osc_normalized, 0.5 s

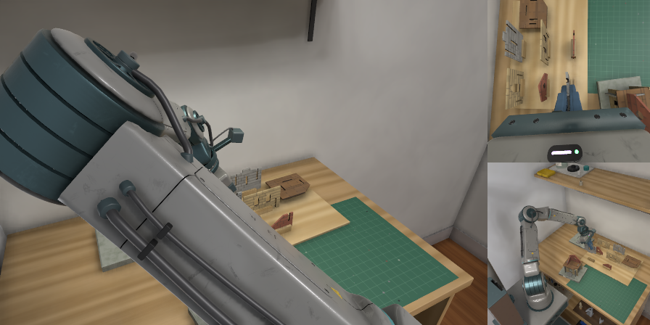R 564 -23 139, 5 -42 -91, -99 -12 0, 4. Base. Camera 23 202 592, 77 -38 -51, -43 -90 1

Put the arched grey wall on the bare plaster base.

[0.219, 0.344, 0.079, 0.000, 0.003, 0.547, 1.00, 0.000, 0.000, 0.000]
